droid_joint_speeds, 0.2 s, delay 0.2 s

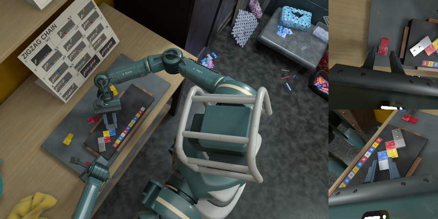R joints 75 11 -92 59 -50 80 -96, 441 51 52, -54 53 -66, 70 71 -1, 25. L joints 109 64 -129 134 -123 60 75, 394 242 61, 38 -3 -93, -8 -100 0, 35. Torso joints 356. Base. Camera 92 279 1229, 16 -34 -93, -83 -56 6

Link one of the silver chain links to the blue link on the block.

[0.06, 0.02, 0.02, 0.05, 0.02, 0.03, 0.06, 0.68, -0.27, -0.03, 0.15, -0.07, -0.13, 0.02, 0.05, 0.71, -0.003, 0.000, 0.000, 0.00]
